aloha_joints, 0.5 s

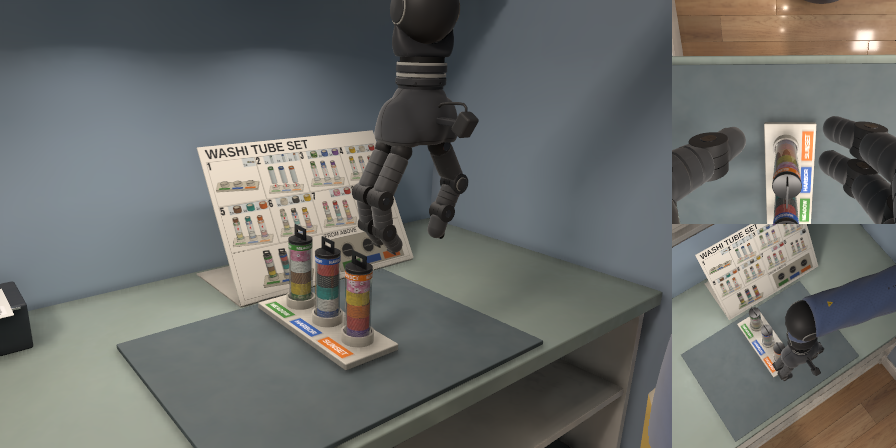R joints 103 32 -113 118 -70 1 79, 652 -113 222, 1 0 -100, -9 100 0, 61, tips 0 -43 176, 15 41 178, -15 41 178. Torso joints 846. Base. Camera 80 304 442, 84 -45 -29, -47 -88 1
[1.791, 0.560, -1.981, 2.055, -1.226, 0.018, 1.373, 0.40, 0.000, -0.043, 0.176, 0.015, 0.041, 0.178, -0.015, 0.041, 0.178, 0.846, 0.000, 0.000, 0.000]

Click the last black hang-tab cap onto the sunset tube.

[1.805, 0.581, -1.975, 2.124, -1.238, 0.022, 1.418, 0.40, 0.000, -0.043, 0.177, 0.015, 0.041, 0.178, -0.015, 0.041, 0.178, 0.845, 0.000, 0.000, 0.000]
